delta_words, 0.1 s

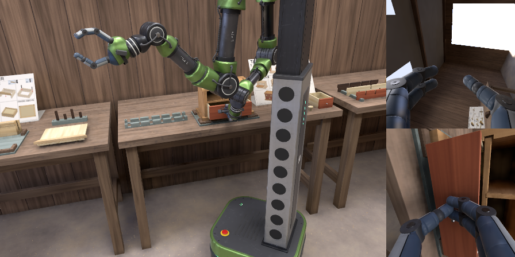R 155 613 1538, -20 41 89, -9 -91 40, 0, tips 0 -4 144, 12 2 146, -12 2 146. L -347 135 934, -86 -25 -44, -23 97 -12, 40, tips 0 29 145, 12 -28 147, -12 -28 147. Base. Camera 1489, -2 41 91, 100 5 0

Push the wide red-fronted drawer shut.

R left 7 away 35 tipaway 0t500499500i500502500m500501500 L right 0i500500500m500500500 B500500500
